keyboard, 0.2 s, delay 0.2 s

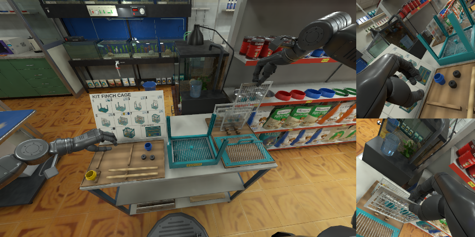R 347 240 483, 1 100 1, -13 -1 99, 0, tips 15 40 124, 24 52 126, 7 54 125, -10 42 56, -22 42 51. L -300 455 306, 36 88 30, -68 47 -57, 16, tips 15 -31 125, 24 -62 125, 6 -62 125, -10 -40 66, -21 -39 60. Base. Head -5 43. Camera 628, 0 68 73, 100 0 0

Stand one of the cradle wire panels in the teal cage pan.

R> a13 r3 s9 i1 q8 j1 thumb 2 1 0 index -1 -1 -1
